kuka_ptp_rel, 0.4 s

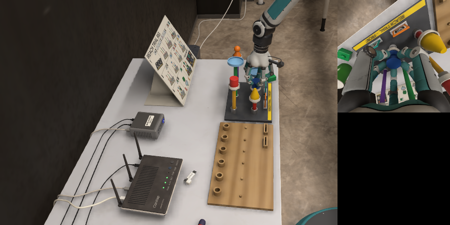R joints 37 35 110 6 32 -49, 481 -301 121, 9 1 -100, 99 11 9, 36, tips 0 -27 145, 25 -8 145, 15 20 146, -15 21 145, -24 -8 146. Torso joints 822. Base. Camera 464 1168 1087, 22 -76 -61, -97 -20 -10

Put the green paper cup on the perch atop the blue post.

PTP_REL {A1 0.02, A2 -0.26, A3 0.07, A4 -0.03, A5 0.19, A6 0.01}
GRIP(46.6)
SET_thumb({thumb_x 0.0, thumb_y -2.3, thumb_z 1.0})
SET_index({index_x 2.9, index_y 0.1, index_z 0.9})
SET_middle({middle_x 2.0, middle_y 2.9, middle_z -0.1})
SET_ring({ring_x -1.3, ring_y 2.9, ring_z 0.4})
SET_little({little_x -3.1, little_y -0.9, little_z 0.5})
